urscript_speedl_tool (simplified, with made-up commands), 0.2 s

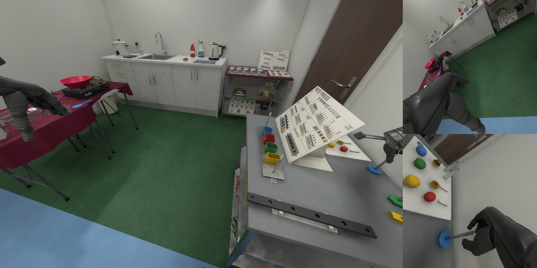R 817 431 392, 42 89 -15, 68 -21 70, 13, tips 15 27 124, 15 66 125, 6 44 74, -10 40 66, -22 39 60. L -409 203 301, 0 100 0, 10 0 -100, 96, tips 15 12 123, 21 -106 124, 4 -106 125, -13 -107 122, -28 -104 102. Base. Head -6 33. Camera 528, 1 62 78, 100 -1 0

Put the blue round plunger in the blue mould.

right: speedl(in_tool([0.001, -0.001, 0.002, 0.00, 0.00, 0.00]), a=5)
right: rq_move(227)
right: set_thumb([-0.001, 0.015, 0.000])
right: set_index([0.001, -0.012, 0.000])
right: set_middle([0.000, 0.000, 0.000])
right: set_ring([0.000, 0.000, 0.000])
right: set_little([0.000, 0.000, 0.000])
left: speedl(in_tool([0.000, 0.000, 0.000, 0.00, 0.00, 0.00]), a=5)
left: rq_move(0)
left: set_thumb([0.000, 0.000, 0.000])
left: set_index([0.000, 0.000, 0.000])
left: set_middle([0.000, 0.000, 0.000])
left: set_ring([0.000, 0.000, 0.000])
left: set_little([0.000, 0.000, 0.000])
set_base([0.000, 0.000, 0.00])
set_head([0.00, 0.00])
